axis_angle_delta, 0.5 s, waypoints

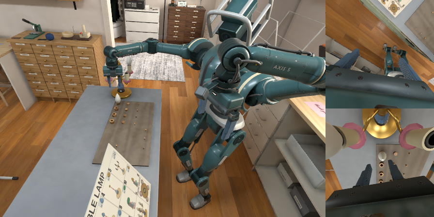R 538 -365 155, 0 0 -100, -98 18 0, 47. L 370 348 401, 0 0 -100, 0 -100 0, 110. Base. Camera 688 653 763, -34 -71 -62, -92 40 5

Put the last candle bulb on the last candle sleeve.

right position: -0.7 1.0 -5.4; rotation: -0.03 -0.02 1.00 3.6
left position: 0.0 0.0 0.0
base: 0.0 0.0 0.0
